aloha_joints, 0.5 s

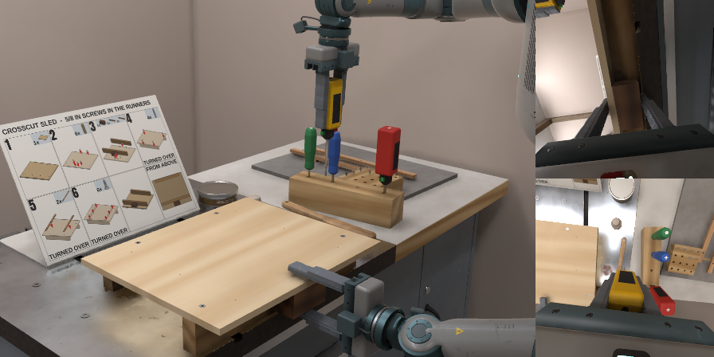R joints 63 75 -66 125 -98 92 81, 459 -420 252, 3 -1 -100, -54 -84 -1, 42. L joints -24 -7 -12 98 -70 24 146, 464 -29 43, 85 -53 0, 0 0 -100, 70. Torso joints 909. Base. Camera 310 1064 624, 18 -93 -32, -98 -19 1
[-0.410, -0.128, -0.214, 1.716, -1.222, 0.425, 2.545, 0.54, 1.106, 1.305, -1.155, 2.180, -1.718, 1.599, 1.413, 0.33, 0.909, 0.000, 0.000, 0.000]

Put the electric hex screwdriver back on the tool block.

[-0.408, -0.127, -0.213, 1.713, -1.222, 0.423, 2.547, 0.54, 0.972, 1.597, -1.199, 2.194, -1.718, 1.366, 1.141, 0.25, 0.909, 0.000, 0.000, 0.000]
